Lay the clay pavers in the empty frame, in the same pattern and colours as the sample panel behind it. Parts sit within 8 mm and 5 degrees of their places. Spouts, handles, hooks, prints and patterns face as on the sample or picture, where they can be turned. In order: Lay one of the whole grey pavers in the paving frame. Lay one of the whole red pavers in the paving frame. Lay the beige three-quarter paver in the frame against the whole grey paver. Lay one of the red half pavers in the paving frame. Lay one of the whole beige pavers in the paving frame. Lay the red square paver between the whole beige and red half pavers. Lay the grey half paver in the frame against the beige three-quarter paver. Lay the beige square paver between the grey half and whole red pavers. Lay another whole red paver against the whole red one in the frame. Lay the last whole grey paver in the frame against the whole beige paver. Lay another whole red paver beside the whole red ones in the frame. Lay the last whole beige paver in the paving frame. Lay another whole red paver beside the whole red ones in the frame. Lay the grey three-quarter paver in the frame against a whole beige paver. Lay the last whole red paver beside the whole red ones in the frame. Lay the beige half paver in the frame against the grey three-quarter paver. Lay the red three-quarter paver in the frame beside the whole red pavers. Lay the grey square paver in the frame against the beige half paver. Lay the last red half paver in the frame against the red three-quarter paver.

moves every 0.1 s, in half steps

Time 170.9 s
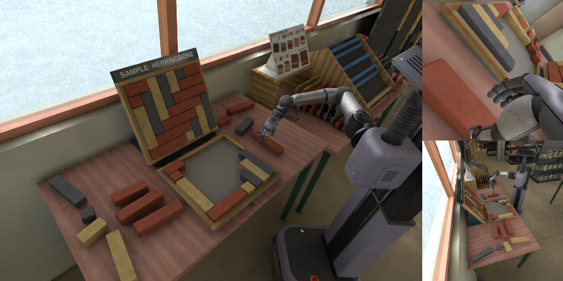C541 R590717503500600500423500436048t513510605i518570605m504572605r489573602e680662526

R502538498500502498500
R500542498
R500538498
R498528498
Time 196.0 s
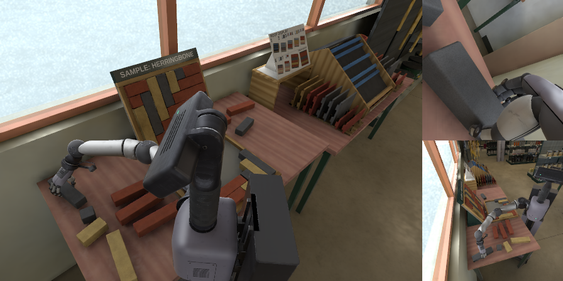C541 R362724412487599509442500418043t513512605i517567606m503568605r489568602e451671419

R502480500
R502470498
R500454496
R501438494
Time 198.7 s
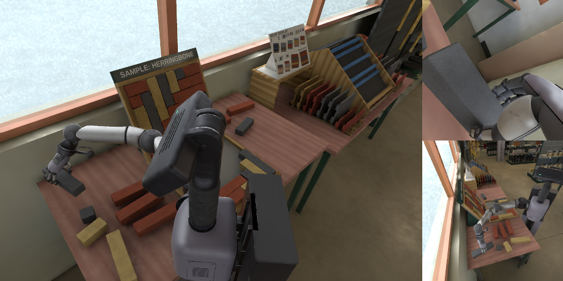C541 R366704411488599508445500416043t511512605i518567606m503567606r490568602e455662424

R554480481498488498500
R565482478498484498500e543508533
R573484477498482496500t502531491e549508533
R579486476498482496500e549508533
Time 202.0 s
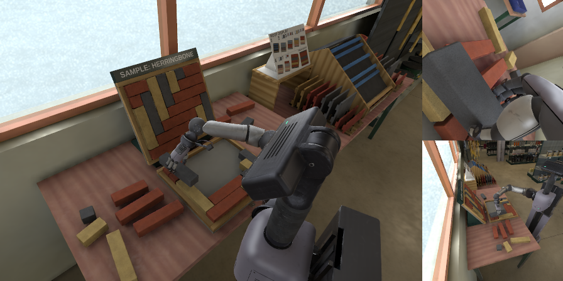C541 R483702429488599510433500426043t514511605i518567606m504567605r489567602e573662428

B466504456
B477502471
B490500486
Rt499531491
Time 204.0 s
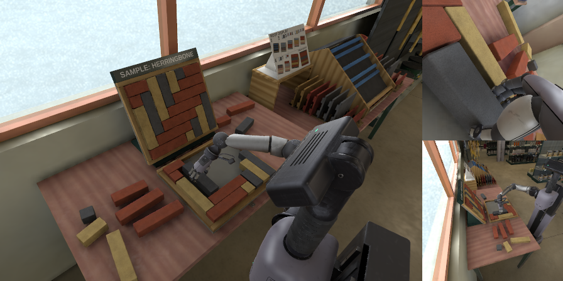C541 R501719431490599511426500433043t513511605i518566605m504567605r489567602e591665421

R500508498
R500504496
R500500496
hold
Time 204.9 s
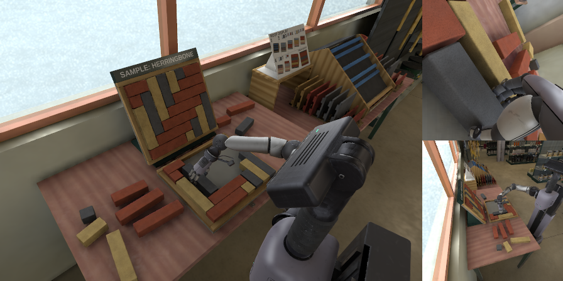C541 R501721431489599512426500433044t512510605i518567606m503568605r489568602e590666421

R502502498t500498500i500503500m500503500r500503500
Rt500497500i500504500m500504500r500504500
R500500498498500502500t500493500i500506500m500507500r500507500
R502492500489500511500t500496500i500504500m500504500r500504500
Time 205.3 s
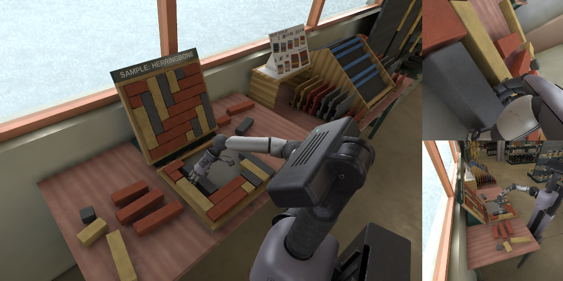C541 R501722431489599511426500433052t512506605i518571606m503571606r489572602e590666421

R504484502477500524500t500499500i500501500m500501500r500501500
R504478502470500533500
R502478502468500537500t500502500
R492482495475502532500
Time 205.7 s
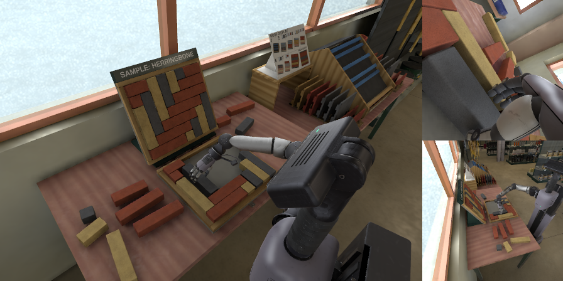C541 R502719431475597498428481434055t512505605i518573606m503573606r489573602e594666420

R485488486482500520500
R478492480
R474494475
R476498477t500503500
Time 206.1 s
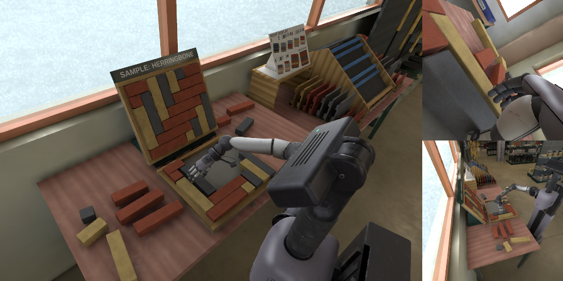C541 R498718428467594491430469436056t512504605i518573606m503573606r489573602e593667420

R482498482
Rt500504500
hold
hold
R498498496t500504500
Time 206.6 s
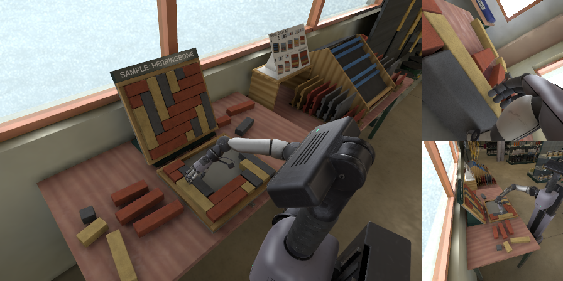C541 R497718426467594491430469436055t512505605i518573606m503573606r489573602e592668421

hold
hold
R504490500t501498500i500506500m500506500r500506500
R508482505t501492500i500510500m500510500r500510500
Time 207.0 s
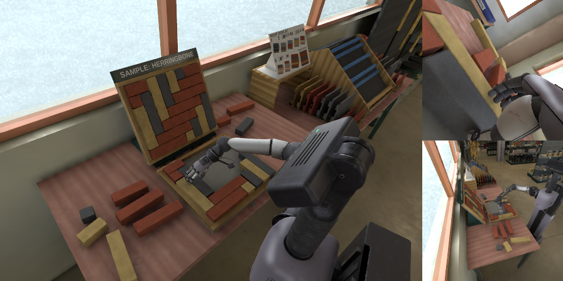C541 R496718426467594491430469436055t512505605i518573606m503573606r489573602e592668421

R508466505505502494500t501491500
R508456505509504489500t500493500
R502454500509508489500
R496460498507512491500
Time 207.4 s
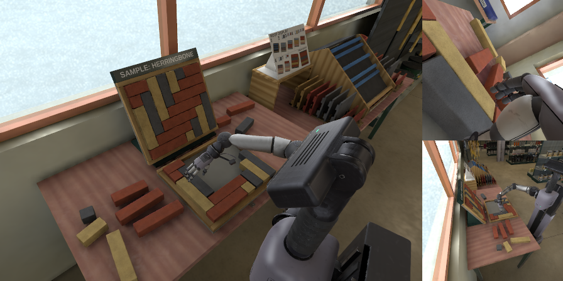C541 R498712427470595494428474436074t513496605i518583606m503582606r489583602e593665420

R490470495503518492500
R486478495501526492500
R481486490501536490500e504498498
R475490485501542488500
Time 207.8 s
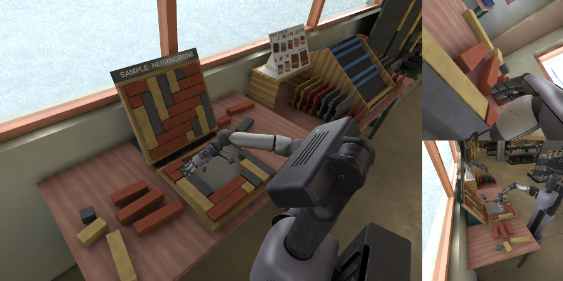C541 R496709427475597499419478445074t513496605i518583606m503582606r489583602e594664420

R472492481499546488500
R470494479499548488500
R470496475497548490500
R469498473497548490500
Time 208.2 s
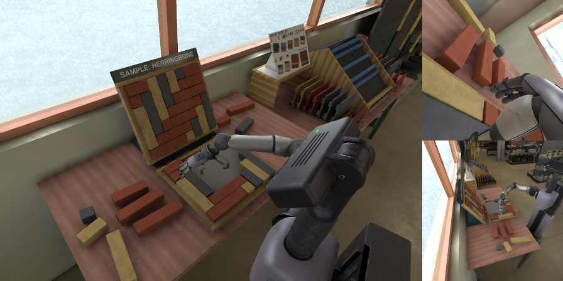C541 R492708424482598504407484467074t513496605i518583606m503582606r489583602e594663421

R467498469495548489500
R465498466495550489500
R465498464495550489500
R464496462495550489500
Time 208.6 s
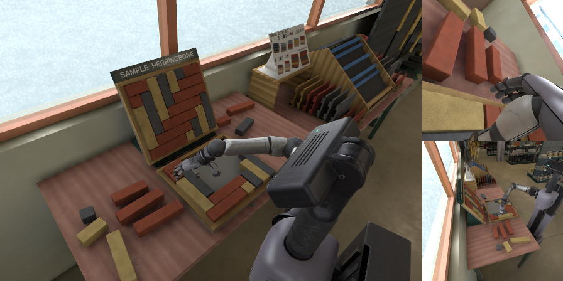C541 R487708420489599505401490492074t513496605i518583606m503582606r489583602e589662422

R464496458493550489500e447506505
R462496454493550489500e439504506
R461498452491550491500e435506503
R461500450493550493500e430502501
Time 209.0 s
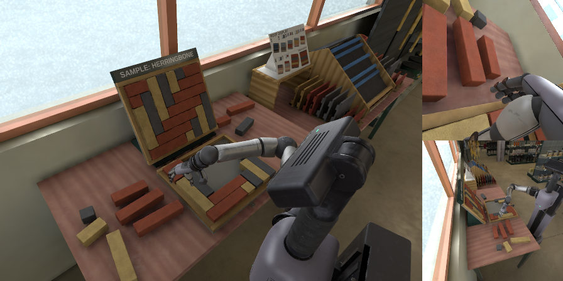C541 R482708413497600504402496519074t513496605i518583606m503582606r489583602e580663422

R459498446492550495500e422506496
R460498440494550495500
R459498433496550498500
R457498431498550500500
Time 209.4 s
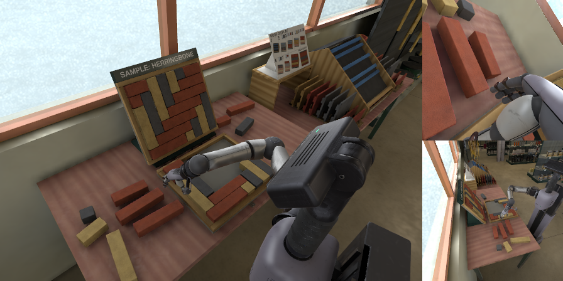C541 R476708405500600500410500544074t513496605i518583606m503582606r489583602e567663422

R455500427500550500500
R455502425500550500500
R455506425500548500500e397512461
R459508427502544502500
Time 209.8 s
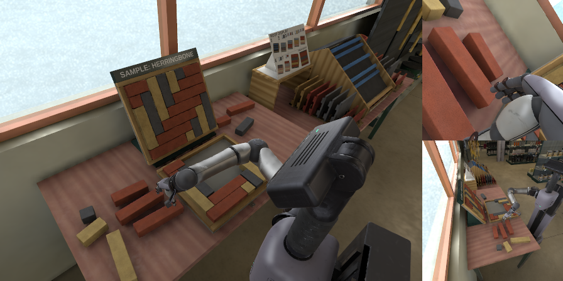C541 R469708394500600500425500566074t513496605i518583606m503582606r489583602e551664418

R464512436500536502500
R471512447500530500500
R482510462500520500500
R488508477
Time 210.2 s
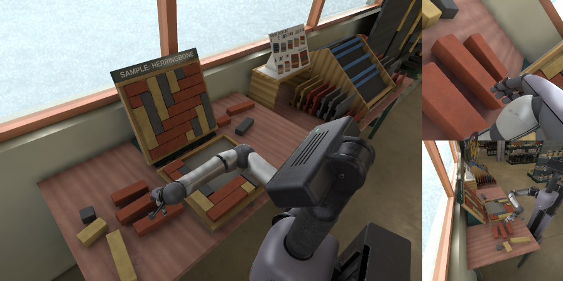C541 R463710385500600500438500579074t513496605i518583606m503582606r489583602e540665411

R495504487502506500500
hold
hold
R500498498500500500500
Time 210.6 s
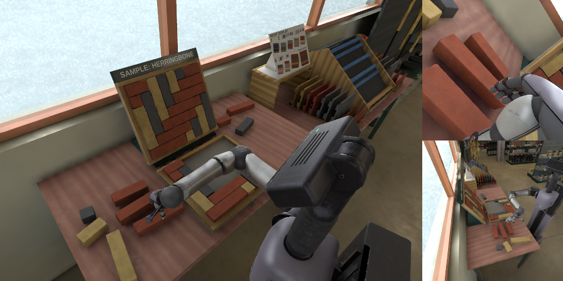C541 R463711384500600500441500580074t513496605i518583606m503582606r489583602e538666410

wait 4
R498500500
hold
hold
R500500498
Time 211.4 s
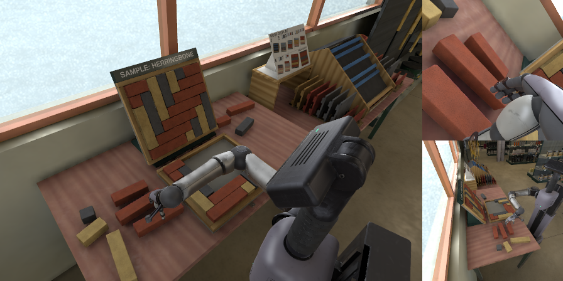C541 R463711384500600500440500580074t513496605i518583606m503582606r489583602e538666410

hold
hold
R500512498t500508500i500493500m500492500r500492500
R500526496t500503501i500499500m500499500r500495500
R500542496t500512501i500494501m500497500r500495500
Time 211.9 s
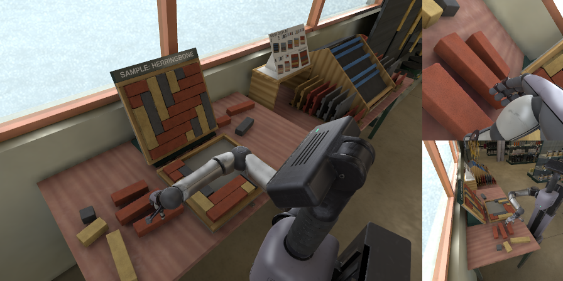C541 R463713384500600500440500580066t513500605i518579606m503579606r489578602e538666410

R502550496t500502500i500497500m500495500r500496500e502526498
R502554498t500503499i500498500m500496500r500495500e500530496
R500552498t500498499i500499499m500495500
R500540498t500500499i500498499
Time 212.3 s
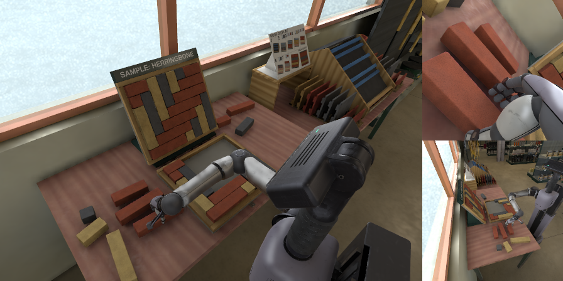C541 R463721384500600500441500580059t513504605i518576606m503575606r489573602e538670410

R500530498t500502500
Ri500499500
Rt500515499i500493500m500495499
Rt500501500i500498500m500499500
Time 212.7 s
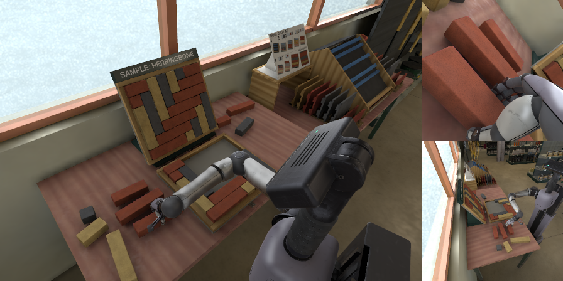C541 R463725384500600500440500580048t513510605i518571605m504571605r489573602e538672409

Rt500508500i500493500m500497500
Rt499495500i500502500m500502500
hold
Rt500498500i499500500m500496500r500496500
Rt500499500i500499500r500495500
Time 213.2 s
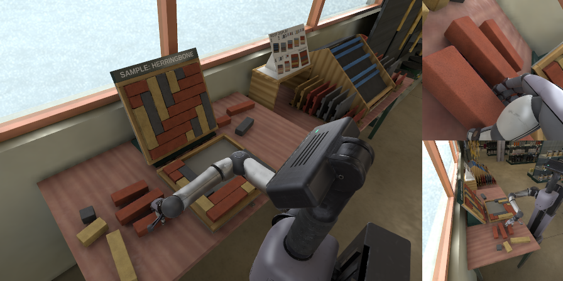C541 R463725384500600500440500580050t512507605i517571605m504570605r489571602e538672409

Rt500499500i500499500r500495500
Rt500504500i500498500m500499500r500495500
Rt501516498i500491499m500496499
Rt502527495i500485498m500493498r500496499
Rt502528494i500485498m500491498r500495499
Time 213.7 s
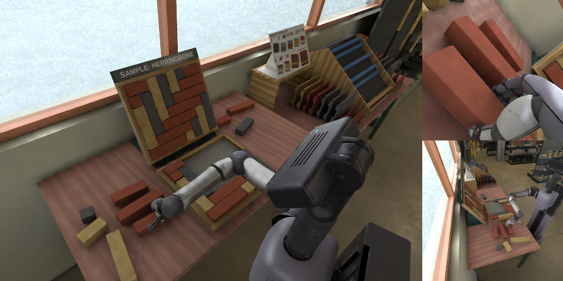C541 R463725384500600500440500580043t513511605i518567605m503568605r489568602e538672409

Rt502530492i500482497m500488498
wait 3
R500494498i499483497
R500490498
R500482498
R500470498
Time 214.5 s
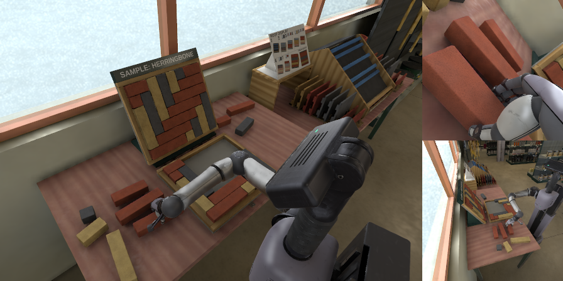C541 R463725384500600500440500580043t513511605i517567605m503567606r489567602e538672409

R500454498
R500440496
R502426496e500474504
R500422496
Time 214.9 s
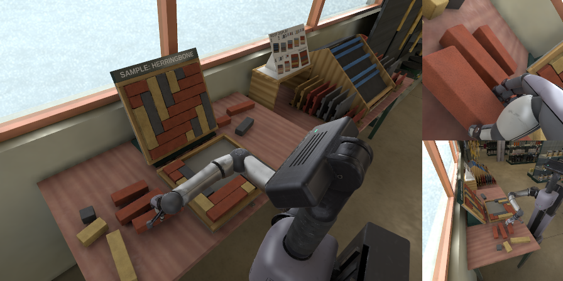C541 R463718384500600500440500580043t514511605i517567605m503567606r489567602e538668410

R500424498
R500434496
R502446496t500530492r501495500
R502458496
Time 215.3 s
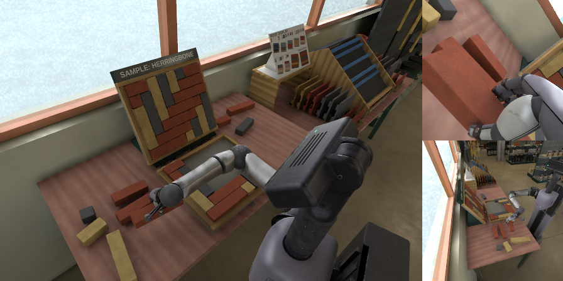C541 R463708384500600500440500580043t514511605i517567605m503567606r489567602e538664410

hold
hold
hold
hold
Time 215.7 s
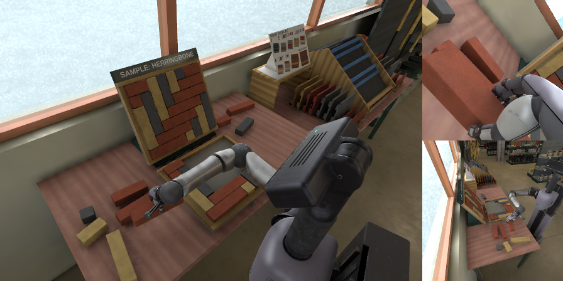C541 R463706384500600500440500580043t513511605i517567605m503567606r490567603e538663410

R510486503
R517482510
R526478519t499530492m501489497r500495499
R534478526e536502522
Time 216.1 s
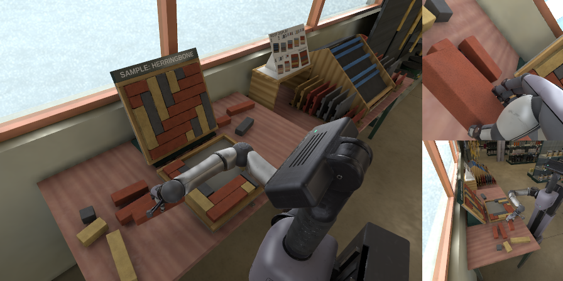C541 R464705385500600500441500580043t513511605i517567605m503567606r490567603e540662412

R543478531500498500500e548500527
R550480537
R560484544500496500500
R567486551
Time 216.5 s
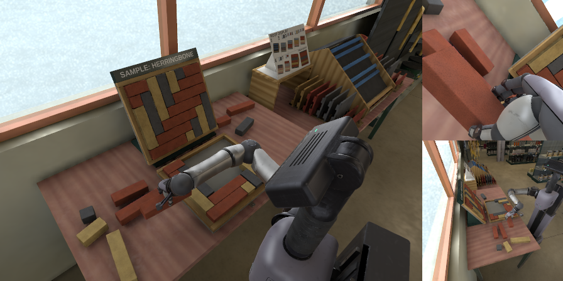C541 R471703391500600500440500580043t513511605i517566605m504567606r489567602e548662416

R573486556500496500500
R576488560
R580490562500496500500
R582490563e609502517
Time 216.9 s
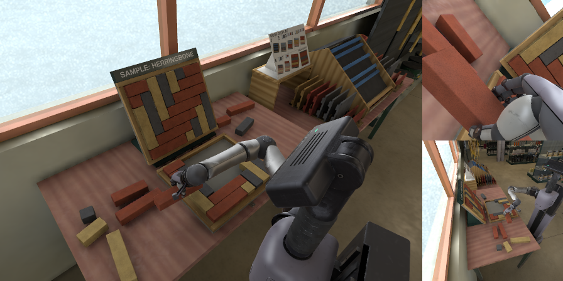C541 R483702401500600500438500579043t513511605i517566605m504567606r489567602e563661421

R584492565500496500500
R586492565
R589492569502496498500
R591490570
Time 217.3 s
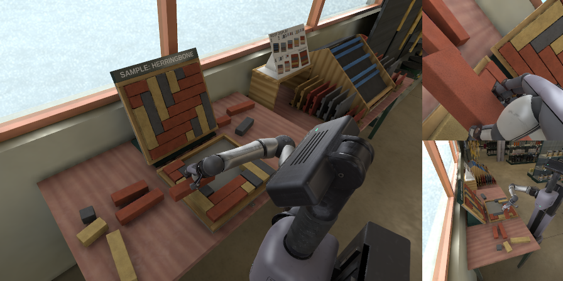C541 R496702411500600500437500577043t513511605i517566605m504567606r489567602e581661422

R593490574502496500500
R595492574500496500500
R595492574500496500500
R595492572500496500500
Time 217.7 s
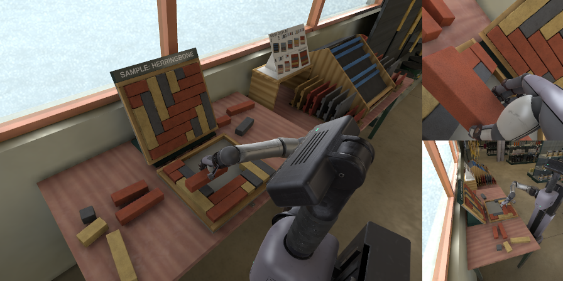C541 R509702422500600500435500576043t513511605i517566605m504567606r489567602e601660418

R588492567
R580490562500496500500
R565490551
R552490539
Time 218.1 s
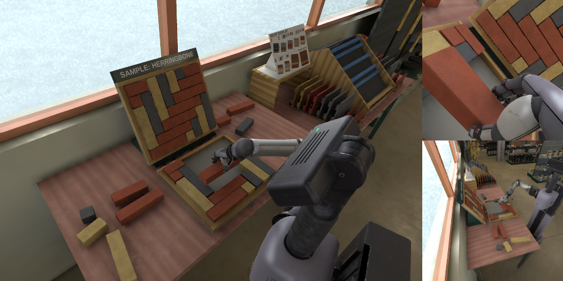C541 R523702434500600500433500574043t512511605i517566605m504567606r489567602e615659412

R537492528
R526492519
R515492510
R508492503
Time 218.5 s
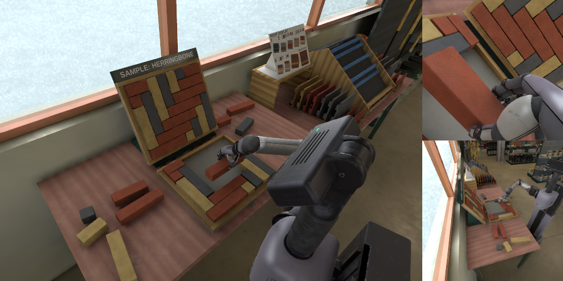C541 R529702438500600500433500574043t512511605i517566605m504567606r489567602e619658409

hold
hold
hold
R500500496502498500500
R503510494500496500500
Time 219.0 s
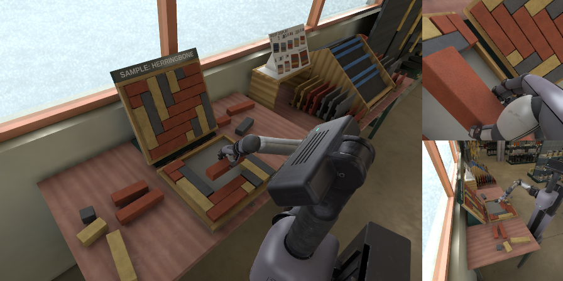C541 R529702438500600500433500574043t512511605i517566605m504567606r489567602e620658408

R503536494
R502558496
R502568496
R500566496
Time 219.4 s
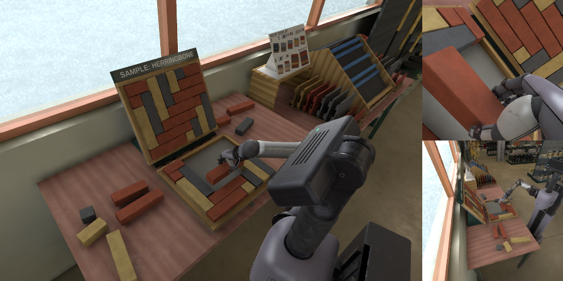C541 R529711438500600499432500573043t512511605i517566605m504567606r489567602e620659408

R500554496
R500542496
R500526496
R498516496
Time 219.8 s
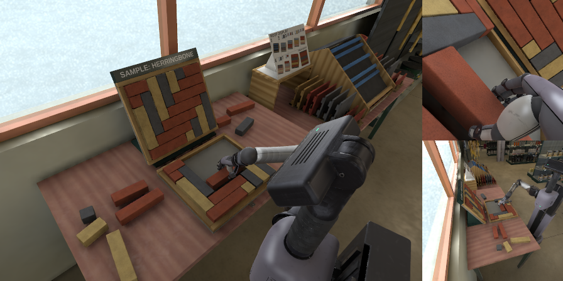C541 R530720438500600500432500573043t512511605i517566605m504567606r489567602e619659409

R498508496
R498506496
hold
hold
